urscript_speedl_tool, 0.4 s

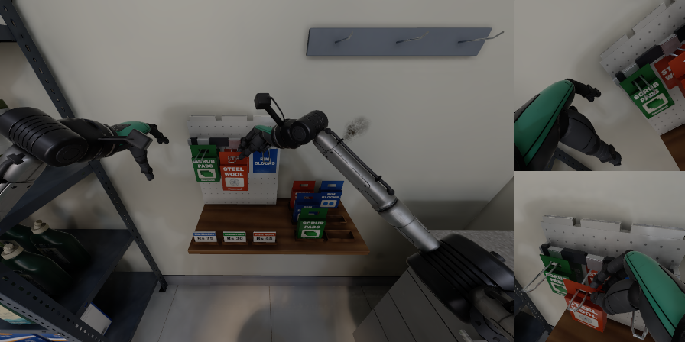R -42 234 461, -66 75 8, -6 -16 98, 0, tips 14 40 124, 23 53 125, 2 50 125, -10 43 56, -22 42 51. L -257 212 399, 0 89 46, -1 46 -89, 96, tips 15 9 124, 24 -102 126, 7 -102 125, -10 -40 66, -21 -39 60. Base. Head 0 22. Camera 515, 0 54 84, 100 0 0

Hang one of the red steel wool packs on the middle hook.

speedl(in_tool([0.000, -0.002, 0.001, 0.00, 0.00, 0.00]), a=5) # right
rq_move(249) # right
set_thumb([0.000, -0.037, 0.011]) # right
set_index([0.004, 0.022, 0.006]) # right
set_middle([-0.006, 0.024, 0.010]) # right
set_ring([0.000, 0.000, 0.000]) # right
set_little([0.000, 0.000, 0.000]) # right
speedl(in_tool([0.000, 0.000, 0.000, 0.00, 0.00, 0.00]), a=5) # left
rq_move(1) # left
set_thumb([0.000, 0.000, 0.000]) # left
set_index([0.000, 0.000, 0.000]) # left
set_middle([0.000, 0.000, 0.000]) # left
set_ring([0.000, 0.000, 0.000]) # left
set_little([0.000, 0.000, 0.000]) # left
set_base([0.000, 0.000, 0.000])
set_head([0.00, 0.00])
